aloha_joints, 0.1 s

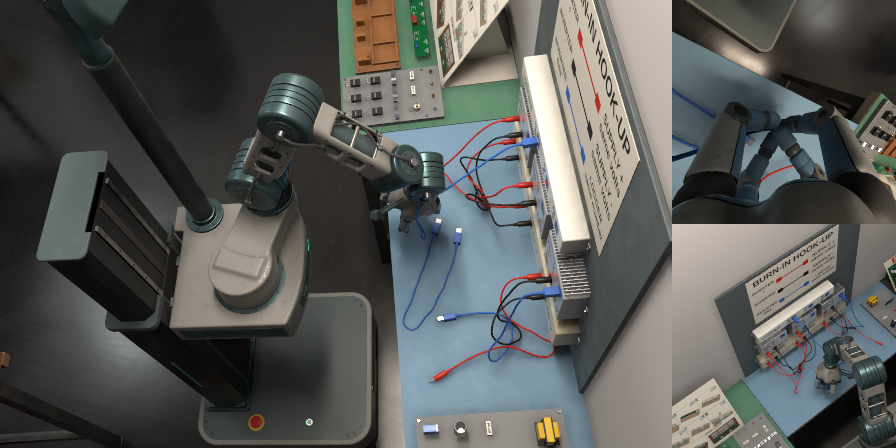R joints -72 87 20 117 -24 55 -74, 399 175 66, -19 29 -94, 25 94 24, 0, tips 0 -20 154, 12 0 152, 0 -6 140, -19 0 155. Torso joints 528. Base. Camera 469 -579 1377, -15 48 -87, 99 3 -16
[-1.256, 1.518, 0.349, 2.050, -0.418, 0.965, -1.287, 0.00, 0.000, -0.020, 0.154, 0.012, 0.000, 0.152, 0.000, -0.006, 0.140, -0.019, 0.000, 0.155, 0.528, 0.000, 0.000, 0.000]

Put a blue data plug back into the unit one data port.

[-1.276, 1.539, 0.204, 2.115, -0.490, 0.925, -0.898, 0.00, 0.000, -0.002, 0.144, -0.013, 0.000, 0.132, 0.000, -0.006, 0.140, 0.012, 0.000, 0.134, 0.528, 0.000, 0.000, 0.000]
